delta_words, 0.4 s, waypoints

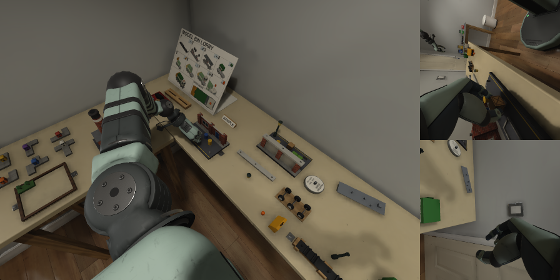R 579 458 -107, 43 88 -19, 42 -1 91, 15, tips 13 20 105, 13 59 105, 5 36 63, -9 34 55. L -60 681 524, 38 87 31, -64 1 77, 10, tips 14 -23 104, 13 -55 105, 5 -38 53, -8 -37 47. Base. Head 50 53. Camera 1570, 0 80 60, 100 0 0

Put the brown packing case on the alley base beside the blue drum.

R right 1 up 1 tipaway 0 close 1t500500500i500499500m500500499r500500500 L right 2 down 4 tipaway 0 close 10t501486496i502513496m500500500r500500500 B500501500 E499500
